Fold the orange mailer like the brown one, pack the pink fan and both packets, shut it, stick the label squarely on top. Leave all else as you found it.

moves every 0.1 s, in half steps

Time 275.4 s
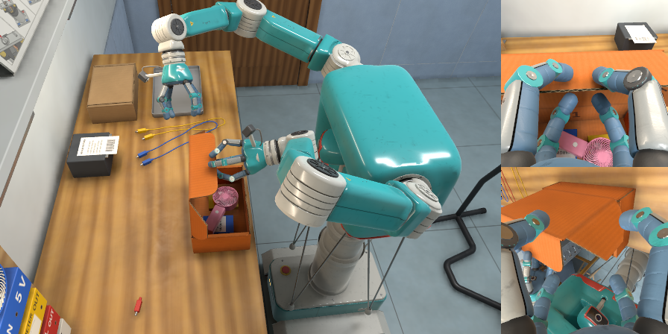C549 R463679453517578440571533562083t500451623i549500623m500548623r452500623e503654535 L486683413404528498478430568025t500519623i523500623m500481623r481500623e531632352

L532454504501500484500i496500500r501500500
L542454502505500472500t500505500i501500500m500495500r495500500
L528460493508504470500t500513500i511500500m500487501r487500501
L503468482513506471500t500521500i520500500m500479500r479500500
L491474474517506471500t500524500i525500500m500475500r475500500
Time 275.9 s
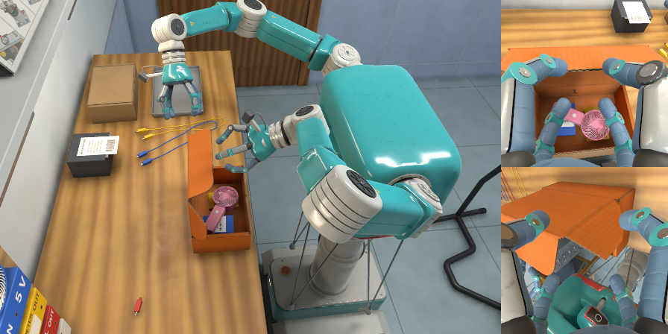C549 R463679453517578440571533562083t500451623i549500623m500548623r452500623e503654535 L492673411414551503463433564055t500535624i534500624m500467623r467500624e541626341

L491476472517508473500
L490476470517508473500
L490476466517506473500e537512448
L490478462515506473500
L492480460515508473500
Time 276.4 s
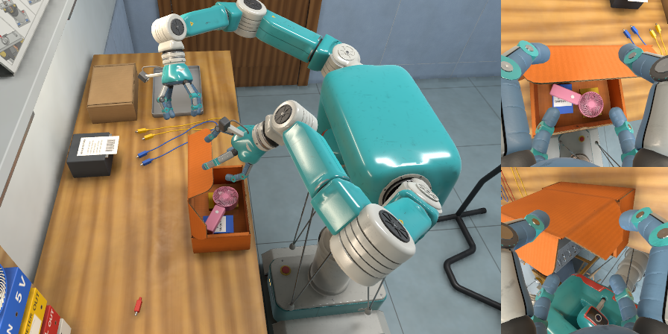C549 R463679453517578440571533562083t500451623i549500623m500548623r452500623e503654535 L489668402431570518450436557083t500548623i548500623m500452623r452500623e551630326

L492484460517508473500m500499500r499500500
L492488460517508473500
L490492464515508473500
L486494469515506473500
L482498471515506473500
